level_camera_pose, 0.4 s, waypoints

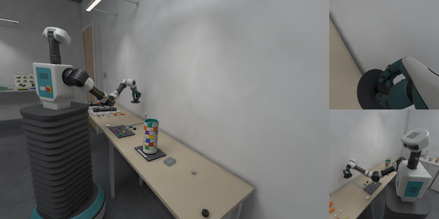R -287 368 1668, 0 100 0, 41 0 91, 18, tips 15 29 124, 24 62 125, 7 61 125, -10 43 56, -22 42 51. Base. Camera 609, 2 26 97, 100 -7 0
R428592667500600500541500591018t500500500i500500500m500500500r500500500l500500500 B500500500

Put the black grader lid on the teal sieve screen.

R428592667500600500541500591003t502520494i498488496m499490496l501499501 B504511370
